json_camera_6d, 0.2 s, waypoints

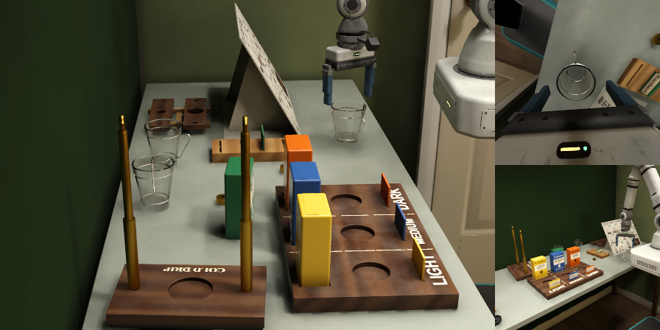R 241 -166 1824, 0 92 38, -86 20 -47, 110. Base. Camera 685, -1 -92 -39
{"arm": {"position": [0.241, -0.166, 1.824], "rotation": [0.515, 0.327, -0.792, -0.857, 0.201, -0.474], "gripper": 0.110}, "base": [0.000, 0.000, 0.000]}

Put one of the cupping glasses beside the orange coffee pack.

{"arm": {"position": [0.239, -0.164, 1.830], "rotation": [0.518, 0.332, -0.788, -0.855, 0.205, -0.476], "gripper": 0.110}, "base": [0.000, 0.000, 0.000]}
